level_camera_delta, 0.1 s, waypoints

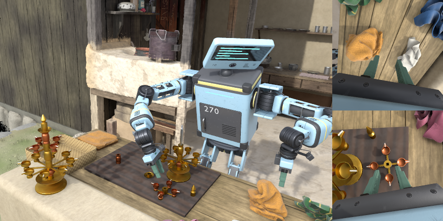R 5 770 1182, 43 89 -16, -34 0 -94, 39. L 530 663 995, 1 100 0, -42 1 -91, 43. Base. Camera 900, 2 34 94, 100 -5 0

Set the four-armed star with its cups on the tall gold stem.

R502504502497502490500 L499500500500500500500 B500500500
